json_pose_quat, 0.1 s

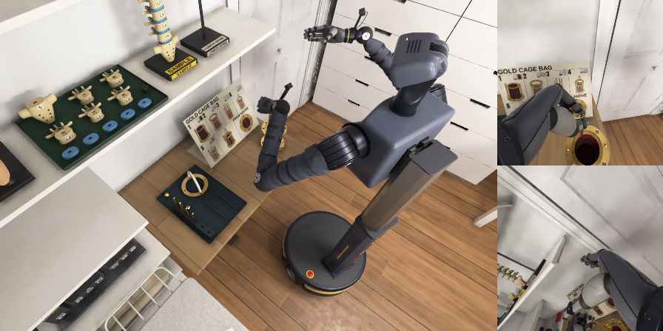R 601 -123 1373, 1 100 -4, 100 -1 -9, 96, tips 15 -12 123, 21 106 124, 4 106 125, -13 107 122, -28 104 102. L 569 119 1099, 30 -51 -81, -89 -46 -4, 0, tips 15 -33 124, 16 -53 126, 7 -44 67, -10 -41 60, -21 -40 54. Base. Camera -243 752 2058, 48 -30 -82, -53 -85 0
{"right": {"position": [0.601, -0.123, 1.373], "rotation": [0.509, -0.533, -0.485, -0.471], "gripper": 0.096, "thumb": [0.015, -0.012, 0.123], "index": [0.021, 0.106, 0.124], "middle": [0.004, 0.106, 0.125], "ring": [-0.013, 0.107, 0.122], "little": [-0.028, 0.104, 0.102]}, "left": {"position": [0.569, 0.119, 1.099], "rotation": [0.145, 0.810, -0.498, 0.272], "gripper": 0.000, "thumb": [0.015, -0.033, 0.124], "index": [0.016, -0.053, 0.126], "middle": [0.007, -0.044, 0.067], "ring": [-0.010, -0.041, 0.060], "little": [-0.021, -0.040, 0.054]}, "base": [0.000, 0.000, 0.000]}

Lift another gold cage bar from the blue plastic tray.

{"left": {"position": [0.588, 0.081, 1.103], "rotation": [0.155, 0.790, -0.529, 0.268], "thumb": [0.015, -0.040, 0.123], "index": [0.017, -0.047, 0.124]}}
